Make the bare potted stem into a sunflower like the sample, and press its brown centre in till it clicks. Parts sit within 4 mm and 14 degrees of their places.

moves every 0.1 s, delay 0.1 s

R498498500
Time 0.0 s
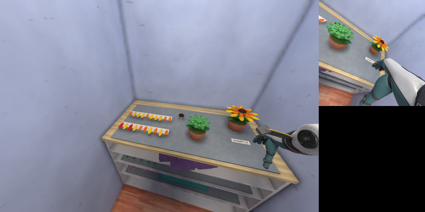C533 R603599313500600500541500591096t515488623i521606624m504606625r487607622l472604602e602609238 E524531

Rm500498500
Ri498500500m500481499r500489501l500498501
Ri496500500m500456485r500458494l502476507
R499498499i495500500m502444462r502436467l506446496
Rm502458456r503448447l507439468
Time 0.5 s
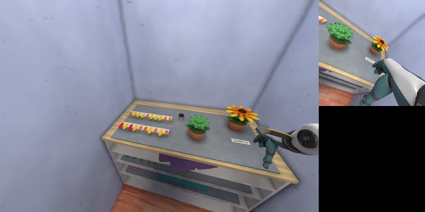C533 R603599313500600500541500591086t515488623i518605624m504573618r487578620l473590608e602609238 E524531

Ri498500500m502482468r502476456l504462454
Rl502488463
Rm500499494l500500483
Rm500500496r500501495l501500494
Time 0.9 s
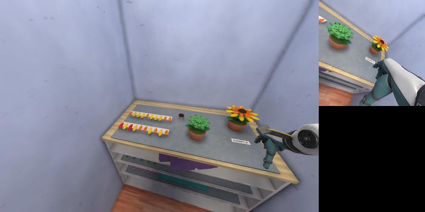C533 R603599313500600500541500591072t515488623i516605624m506544578r490540571l478539563e602608238 E524531

R498499500r500501496l500500498
R496499501501500501500m500500498
R494500502502500502500
R491500504503500504500
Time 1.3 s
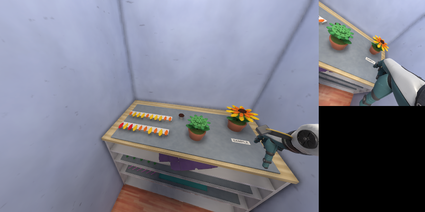C533 R602599313499600501541500591072t515488623i516605624m506544575r490540567l478539560e602609238 E524531

R487501505504500507500
R483502507505500509500
R480503508506500511500
R477502509507501514500
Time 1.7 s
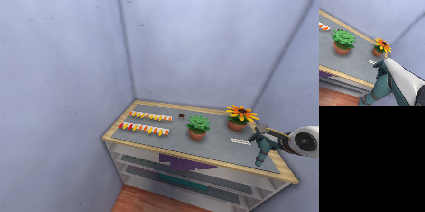C533 R597601316489599506541499591072t515488623i516605624m506544574r490540567l478539560e600610237 E524531

R473501510508501517500
R470499510509501520500
R467498510509502523500
R465495509509503527500
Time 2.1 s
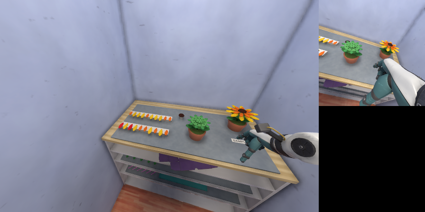C533 R586601320466593517542499591072t515488623i516605624m506544574r490540567l478539560e598614236 E524531

R464492507509503530500
R463488506508503534500
R464485505507504538500
R467481503505505541500
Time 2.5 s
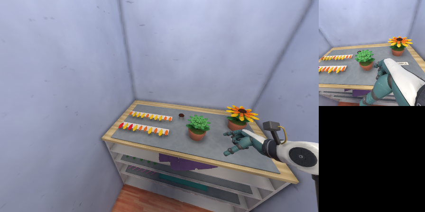C533 R571597324433568528545508589072t515488623i516605624m506544574r490540567l478539560e594618233 E524531

R472477501503505544500
R478473499501505548500
R486471499499506552500
R494470498497506555500
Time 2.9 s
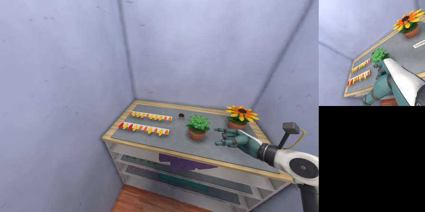C533 R560586324408517536539532586072t515488623i516605624m506544574r490540567l478539560e589624228 E524531

R504470497496505558500
R515474496494504561500
R527479496492504564500
R538488497490503566500
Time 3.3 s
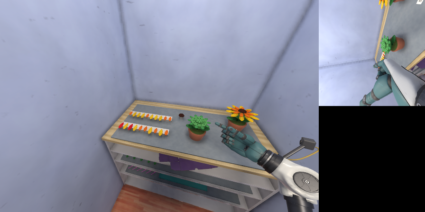C533 R564573324425450544508558581072t515488623i516605624m506544574r490540567l478539560e582630222 E524531

R547498497489503568500
R554510496489502570500
R560521494490502572500
R563531491492502573500
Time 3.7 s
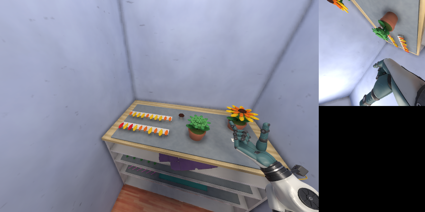C533 R583571323484418554462556573072t515488623i516605624m506544574r490540567l478539560e574634214 E524531

R562533487495503570500
R556525483499505563500
R548509480502506553500
R538491480504505543500
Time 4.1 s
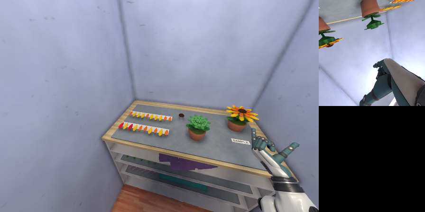C533 R613585318562448559432502573072t515488623i516605624m506544574r490540567l478539560e569636206 E524531

R529479481505504535500
R519474484504502529500
R510478488501500527500
R503487492498498528500
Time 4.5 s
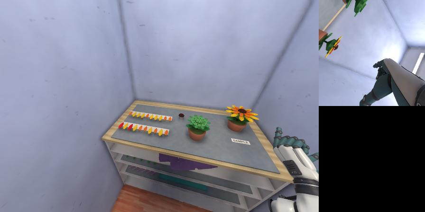C533 R626581310581480555442468575072t515488623i516605624m506544574r490540567l478539560e574634201 E524531

R497502496495496531500
R493517500493495534500
R490532502490494536500
R486542502487494538500
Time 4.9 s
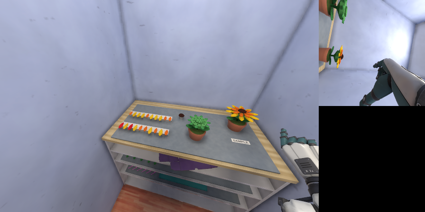C533 R625585309578519560455450574072t515488623i516605624m506544574r490540567l478539560e580631200 E524531

R481550500485494540500
R476550497484496539500
R472550494483497537500
R470546490482497534500
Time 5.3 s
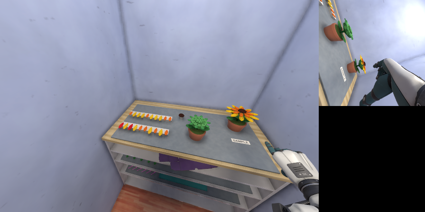C533 R617607308551566556477448582072t515488623i516605624m506544574r490540567l478539560e582630198 E524531

R469542487482497532500
R468536485482498529500
R468531484482498526500
R469526483483498522500
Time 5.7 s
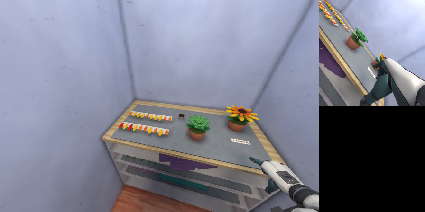C533 R605623303520589540492461592072t515488623i516605624m506544574r490540567l478539560e584628195 E524531

R471522482484498520500
R474518482485499517500
R476515483486499515500
R479511485487498512500
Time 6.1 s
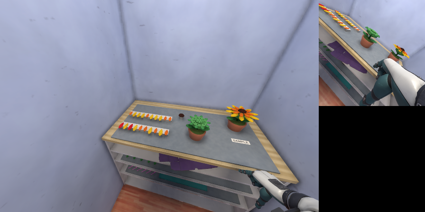C533 R592633294490598517499483598072t515488623i516605624m506544574r490540567l478539560e585628193 E524531

R482508487489498510500
R486505489491499508500
R489504491493500506500
R492502494495499504500
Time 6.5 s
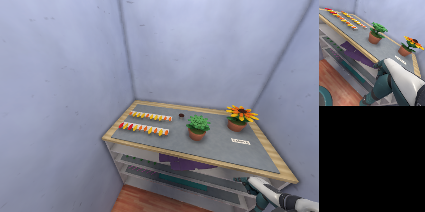C533 R585637288477597503499497600072t515488623i516605624m506544574r490540567l478539560e585627192 E524531

R495501497
R497500500499500501500
hold
hold
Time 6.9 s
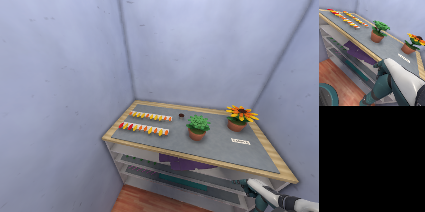C533 R583638287474597500498500600072t515488623i516605624m506544574r490540567l478539560e585627192 E524531

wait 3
R498498501
hold
hold
R499498501
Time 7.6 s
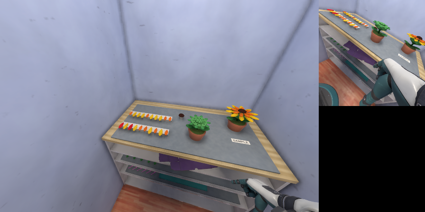C533 R583638287474597500498500600072t515488623i516605624m506544574r490540567l478539560e585627193 E524531

hold
hold
B501503502
B504510509
B509522520
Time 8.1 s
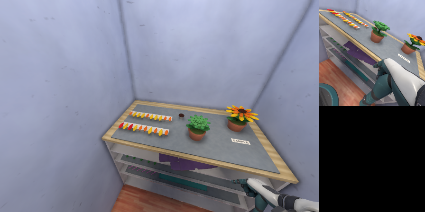C533 R583637287474597500498500600072t515488623i516605624m506544574r490540567l478539560e585627193 E524531

B514534531
B518545540
B520553547
B522559553
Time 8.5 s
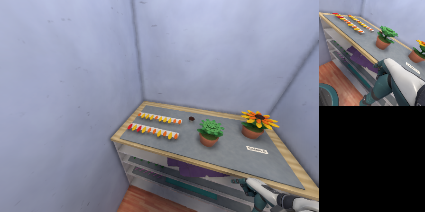C533 R582637288474596500498499600072t515488623i516605624m506544574r490540567l478539560e581629199 E524531

B523563557
B524564557
B523562555
B522558552
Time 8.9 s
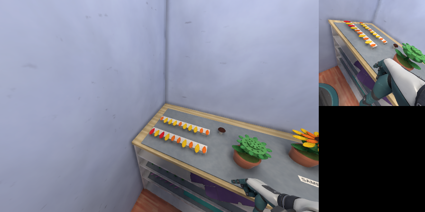C533 R583637287474597499498500600072t515488623i516605624m506544574r490540567l478539560e584628193 E524531

B519551547
B516543540
B513534531
B509522519
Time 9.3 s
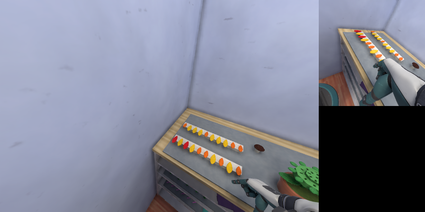C533 R584637286474597499498500600072t515488623i516605624m506544574r490540567l478539560e586627191 E524531

B504510509
hold
hold
hold
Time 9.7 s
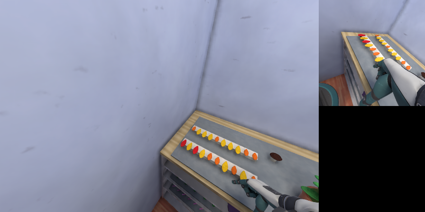C533 R584637286474597499498500600072t515488623i516605624m506544574r490540567l478539560e587626191 E524531

hold
hold
hold
hold
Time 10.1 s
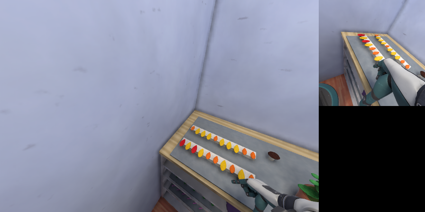C533 R583637287474597500498500600072t515488623i516605624m506544574r490540567l478539560e585627193 E524531

hold
R499499500 E499500
E484500
E455500
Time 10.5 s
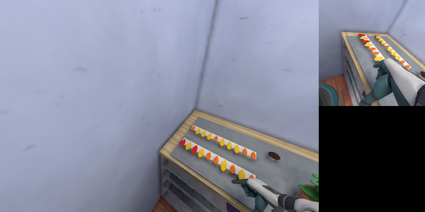C533 R583637287474597500498500600072t515488623i516605624m506544574r490540567l478539560e585627193 E524531

E422500
E397500
E390500
E405500
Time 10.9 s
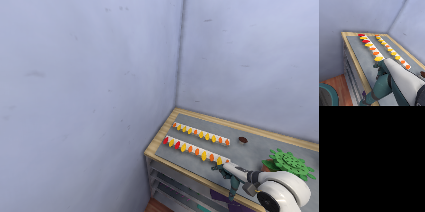C533 R565637305475597493474500596072t515488623i516605624m506544574r490540567l478539560e590627215 E510531

E436500
hold
hold
hold
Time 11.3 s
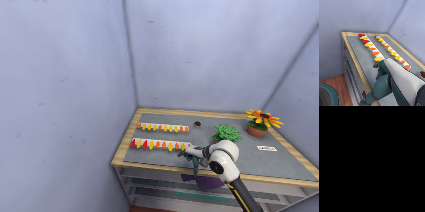C533 R536637321478597486444500583072t515488623i516605624m506544574r490540567l478539560e589627244 E491531

hold
hold
hold
R497498503501499499500t500504501i500496501
R495498508501498499500t500512501i500489501
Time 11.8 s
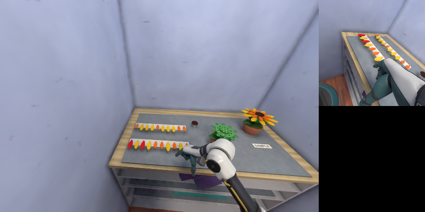C533 R534637322479597485443500582072t515488623i516605624m506544574r490540567l478539560e589627245 E490531

R490497516502496498500t500511501i500488501
R486497523503494497500t500513500i500486500
R480497531504491496500t500512500i500487500
R475498538505489494500t500513500i500487500
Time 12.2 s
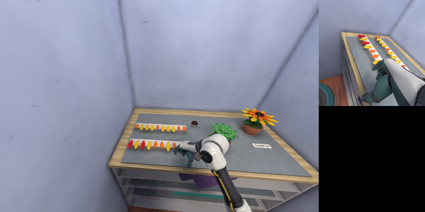C533 R531637329482598487438499578049t515502624i516589625m506544574r490540567l478539560e576632251 E490531

R469497545507486493500t500514500i500487500
R464496551508484492500t500512500i500488500
R460494555510482492500t500510500i500495500
R457493557511481492500t500507500i500496500
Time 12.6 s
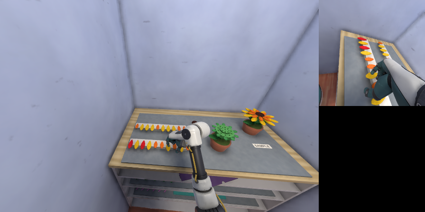C533 R520636347493599493424499565026t515518624i516574625m506544574r490540567l478539560e547633269 E490531

R456493556513480492500t500502500i499497500
R456492554514480493500t500499500i499499500
R456492552515480494500t501508498i501491498m500500499r500500498l501500499
R456492550515481494500t500501500i500499500m500500501r500500499l501500500
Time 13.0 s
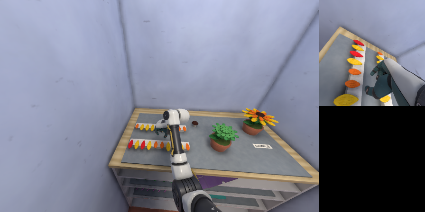C533 R503634369502600508409499541021t515521624i515571625m506543574r490540567l478539560e528621285 E490531

R457493545514482495500t501511498i501490498m500500499r500500498l501500499
R461494539513484496500t499498501i499503501m500500501r500500501l500500501
R466496533512486498500l500500501
R471498527511488498500r500500501l500500501
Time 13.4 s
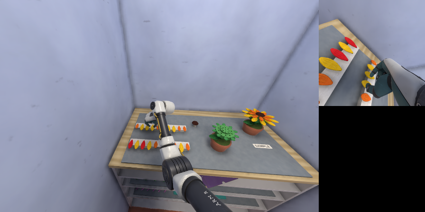C533 R487632387505596526402500518012t516528624i516567625m506543574r490540566l479539560e519605297 E490531

R478502520509491499500
R484506514507493500500t500499500
R490508507
R496507503502499500500
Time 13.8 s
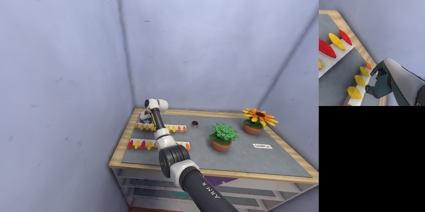C533 R478633395502593536400500505017t515524624i515570625m506543575r490540566l479539560e516595302 E490531

R499504500501500500500
hold
hold
hold
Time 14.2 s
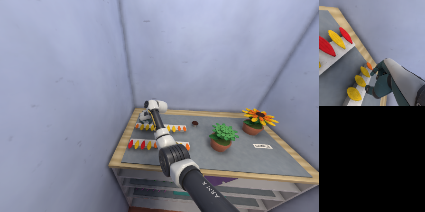C533 R478635396502593537400500505018t515524624i515570625m506543575r490540566l479539560e515595302 E490531

hold
hold
hold
R500498497
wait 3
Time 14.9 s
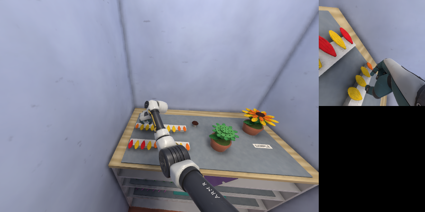C533 R478635395502593537400500505018t515524624i515570625m506543575r490540566l479539560e515595302 E490531

Rt500501500i500499500l500500499
R500500499t500506499i500495499m500500499r500500499
R501502499500501500500t500501500i500499500m500500499
R502504498500502500500m500501500
R502505498m500500501
R500505498501501500500
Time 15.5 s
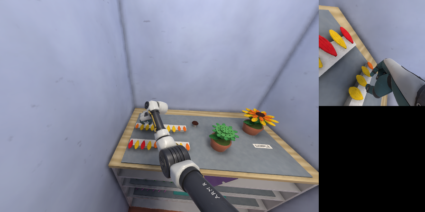C533 R479636395502593537400500506015t515526624i515568625m506543574r490540566l478539559e516596302 E490531

R499505499
R499505498
R499504499500501500500
R500504499
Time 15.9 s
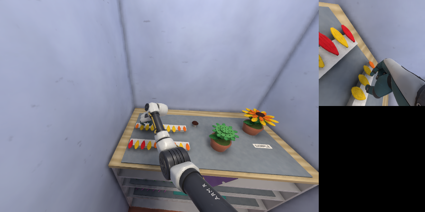C533 R479639395503593538400500507016t515525624i515569625m506543575r490540566l478539559e516597301 E490531

R499504499
R499505498
R499505498
R499504499
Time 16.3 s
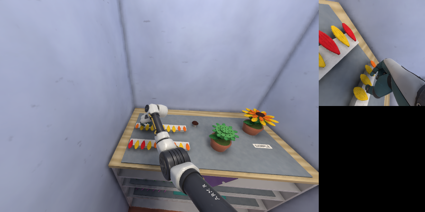C533 R479641395503593537400500508016t515525624i515569625m506543575r490540566l478539559e516598301 E490531

R500503499
R500503499
R500503498
R499503499
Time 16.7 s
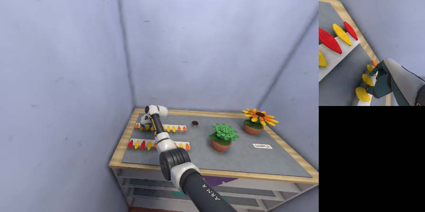C533 R479643395503593537400500508016t515525624i515569625m506543575r490540566l478539559e516598301 E490531

R499503499
R499503499
R500498499
hold
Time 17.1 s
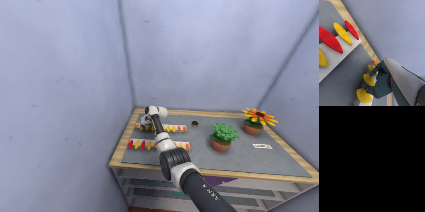C533 R479645396503593538400500508016t515525624i515568625m506543575r490540566l478539559e516598301 E490531

hold
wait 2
Ri499499500
Rt500505500i499495500
Ri500495500
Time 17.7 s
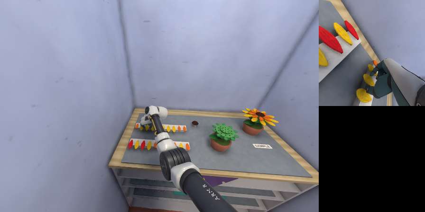C533 R479644396503593537400500508016t515525624i515569625m506543575r490540566l478539559e516598301 E490531

Rt500505500i500495500
R499499498t500505500i501494500
Rt500502499i500497499
Rt501504499i501496499m500500497r500500498l501501499
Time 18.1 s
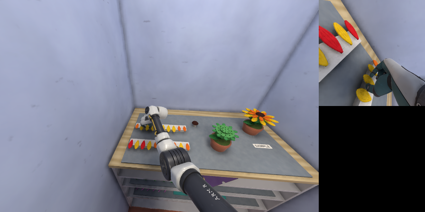C533 R479644396503593538400500508010t515529625i515564626m506543575r490540566l478539559e516598301 E490531

Rr500500497l501501498
Rt501506499i501494499m500500497l501500497
R499497498t501507499m500500497r500500497l500500498
R499494498t500506499m500500497l500500498
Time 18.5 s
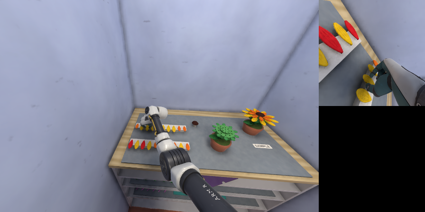C533 R479644395503593538400500508009t515530624i515563626m506543572r490540563l479540557e516598301 E490531

R499490499m500500497r500501498l500501498
R499485499
R499482499i501494498m500500498r500501499
R499481498
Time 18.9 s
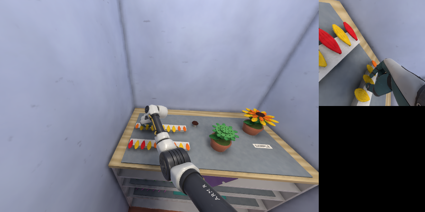C533 R479642395503593537400500508007t515530625i516562626m506544569r490541561l479540555e516598301 E490531

R500481498500501499500
R503480498500502500500
R509477498500505500500
R521476496499511500500t501506498i500496499r500500499
